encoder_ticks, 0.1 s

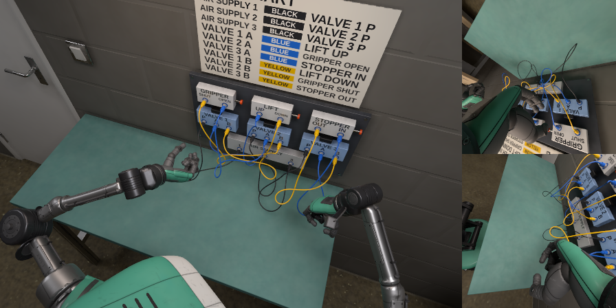R joints 103 59 -63 93 105 -101 -20, 488 -264 224, -23 -21 -95, 45 84 -30, 13, tips 17 28 107, 17 67 107, 7 44 74, -10 40 66, -21 39 59. L joints 109 69 -69 129 71 -62 -94, 550 171 327, 100 0 0, 0 59 81, 29, tips 15 -25 124, 24 -69 125, 6 -69 125, -10 -40 66, -22 -39 59. Torso joints 180. Base. Camera 47 -154 1104, 56 21 -80, 34 -94 -1
3217,2718,1326,3103,3246,895,1820,13,17,28,107,17,67,107,7,44,74,-10,40,66,-21,39,59,3291,2831,1266,3515,2857,1339,974,29,15,-25,124,24,-69,125,6,-69,125,-10,-40,66,-22,-39,59,180,0,0,2048

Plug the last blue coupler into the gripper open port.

3205,2769,1342,3084,3252,870,1757,13,17,27,106,18,67,107,7,44,73,-10,40,65,-21,39,60,3256,2910,1267,3531,2878,1391,921,29,15,-25,124,24,-68,125,6,-69,125,-10,-40,66,-21,-39,59,180,0,0,2048
